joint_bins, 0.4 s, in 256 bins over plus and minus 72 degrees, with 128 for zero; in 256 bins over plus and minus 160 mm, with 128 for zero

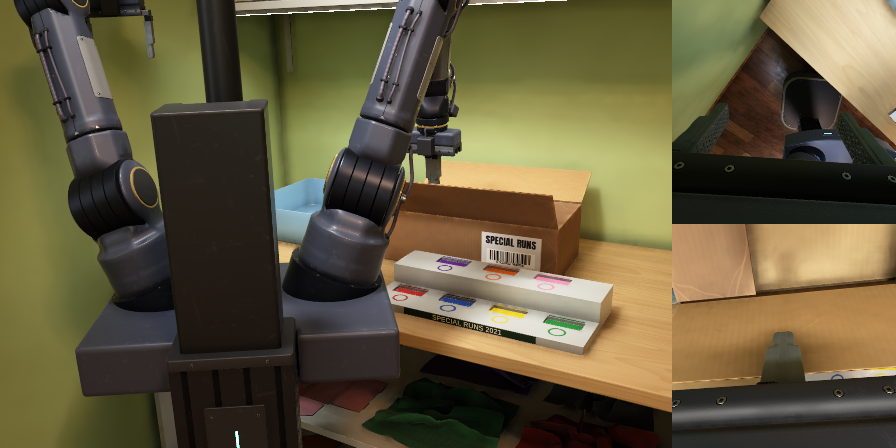R joints 10 12 -10 107 -23 51 26, 399 -376 204, 7 -4 -100, -56 -83 0, 0. L joints -12 19 1 50 -22 113 5, 456 265 505, 0 0 -100, 0 -100 0, 110. Torso joints 565. Base. Camera -997 -123 565, 95 -3 -30, -4 -100 -4

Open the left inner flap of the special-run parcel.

150 144 135 99 155 134 96 0 128 128 128 128 128 128 128 255 128 128 128 128
